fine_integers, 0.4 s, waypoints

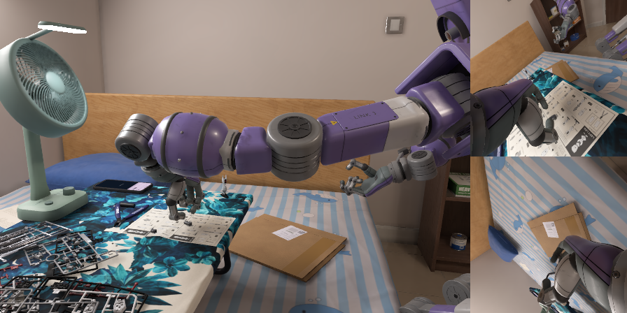R 483 52 246, 63 73 25, 29 7 -95, 23, tips 17 21 107, 17 73 108, 6 43 74, -10 40 66. L 437 587 238, -6 -3 -100, -45 89 0, 13, tips 17 -27 106, 17 -66 108, 6 -43 74, -10 -40 66. Camera -267 903 563, 82 -51 -24, -53 -85 1
48264,5210,24620,-13059,3611,-7537,2270,1670,2055,10651,1653,7309,10760,606,4340,7428,-1007,4045,6581,43652,58652,23769,7173,-29915,269,1257,1726,-2712,10638,1734,-6602,10774,604,-4338,7394,-976,-4035,6581

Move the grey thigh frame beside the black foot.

48322,5306,24591,-13063,3611,-7530,2345,1665,2050,10653,1687,7301,10752,608,4336,7405,-1008,4034,6547,43762,58746,21956,7183,-29925,252,400,1778,-3199,10457,1799,-6161,10600,656,-4390,7374,-1026,-4037,6458
